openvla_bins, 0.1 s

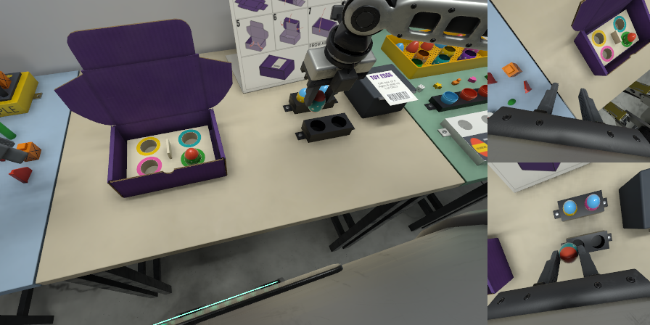R 161 -139 517, -5 36 93, 97 -20 12, 35. L -393 -21 402, 30 32 90, 83 38 -41, 40. Base. Head -17 57. Camera 478, 0 -54 -84

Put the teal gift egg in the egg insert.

109 130 125 128 127 127 75 128 128 128 128 128 128 93 128 128 128 128 128
